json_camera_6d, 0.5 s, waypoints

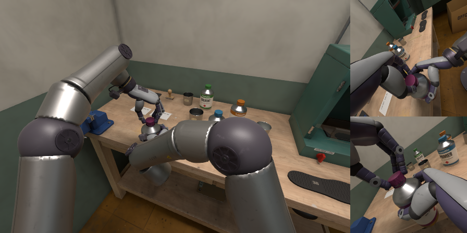R -112 69 683, -64 -12 76, 74 -39 55, 68, tips 17 8 137, 26 92 138, 5 93 138, -16 96 134. L -101 12 626, -1 81 59, -98 12 -18, 31, tips 17 -26 137, 24 -73 138, 5 -73 138, -13 -67 134. Camera 580, 0 -81 -59
{"right": {"position": [-0.112, 0.069, 0.683], "rotation": [-0.233, -0.911, -0.340, 0.736, -0.394, 0.550], "gripper": 0.068, "thumb": [0.017, 0.008, 0.137], "index": [0.026, 0.092, 0.138], "middle": [0.005, 0.093, 0.138], "ring": [-0.016, 0.096, 0.134]}, "left": {"position": [-0.101, 0.012, 0.626], "rotation": [0.213, 0.574, -0.791, -0.977, 0.116, -0.178], "gripper": 0.031, "thumb": [0.017, -0.026, 0.137], "index": [0.024, -0.073, 0.138], "middle": [0.005, -0.073, 0.138], "ring": [-0.013, -0.067, 0.134]}}

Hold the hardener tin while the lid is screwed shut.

{"right": {"position": [-0.112, 0.069, 0.682], "rotation": [-0.233, -0.910, -0.342, 0.736, -0.395, 0.550], "gripper": 0.053, "thumb": [0.019, 0.042, 0.132], "index": [0.025, 0.073, 0.136], "middle": [0.005, 0.080, 0.136], "ring": [-0.016, 0.090, 0.134]}, "left": {"position": [-0.099, 0.017, 0.627], "rotation": [0.494, 0.509, -0.705, -0.870, 0.280, -0.407], "gripper": 0.043, "thumb": [0.017, -0.019, 0.137], "index": [0.026, -0.082, 0.138], "middle": [0.005, -0.082, 0.138], "ring": [-0.014, -0.079, 0.134]}}
